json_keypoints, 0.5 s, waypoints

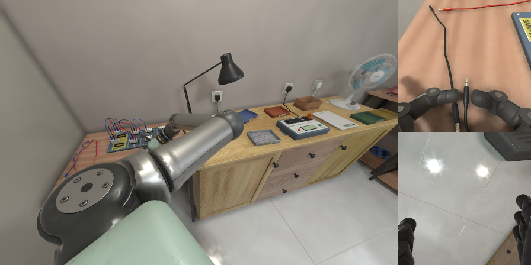R 322 -411 -5, 0 0 -100, 0 100 0, 126, tips 0 -75 145, 23 74 147, 0 74 147, -23 74 147. L 227 619 8, -75 32 -58, 47 87 -13, 12, tips 0 16 128, 23 -102 130, 0 -14 130, -23 -102 130. Base. Head 45 38. Camera 114 60 552, 55 56 -62, 71 -71 0
{"right": {"points": [322.7, -411.5, 114.5, 322.4, -484.4, -5.6, 322.4, -338.3, -5.4], "thumb": [0.0, -75.3, 145.1], "index": [23.0, 73.6, 146.7], "middle": [0.0, 73.6, 146.7], "ring": [-23.0, 73.6, 146.7]}, "left": {"points": [317.1, 580.9, 76.9, 234.4, 633.0, 5.4, 219.2, 605.0, 9.7], "thumb": [0.0, 16.3, 128.1], "index": [23.0, -102.0, 129.7], "middle": [0.0, -13.5, 129.6], "ring": [-23.0, -101.7, 130.0]}, "base": [0.0, 0.0, 0.000], "head": [0.786, 0.664]}

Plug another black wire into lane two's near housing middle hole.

{"right": {"points": [322.7, -411.2, 114.4, 322.6, -484.2, -5.6, 322.6, -338.1, -5.6]}, "left": {"points": [312.8, 582.3, 67.0, 229.8, 633.7, -4.5, 215.4, 607.2, -0.4], "thumb": [0.0, 14.3, 128.9], "index": [23.0, -102.7, 128.9], "middle": [0.0, -11.9, 130.6], "ring": [-23.0, -102.3, 129.7]}, "base": [0.0, 0.1, 0.001]}
